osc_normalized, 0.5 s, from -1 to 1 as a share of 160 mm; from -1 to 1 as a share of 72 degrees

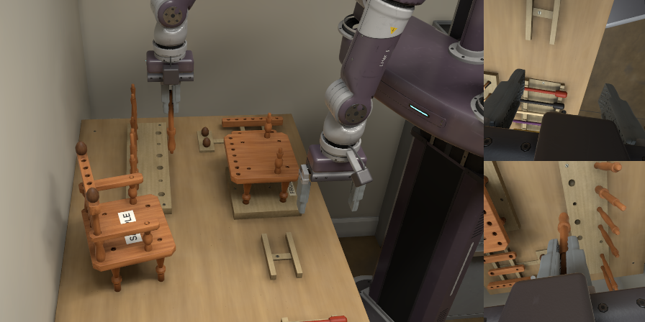R 493 -306 238, 0 0 -100, 91 -41 0, 10. L 362 83 204, 0 0 -100, -91 42 0, 90. Base. Camera 970 667 925, -45 -65 -61, -84 53 6

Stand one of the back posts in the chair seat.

[-0.244, 0.716, 0.196, 0.000, 0.000, 0.000, 0.99, 0.000, 0.003, 0.000, 0.000, 0.000, 0.000, -0.91, 0.000, 0.000, 0.000]
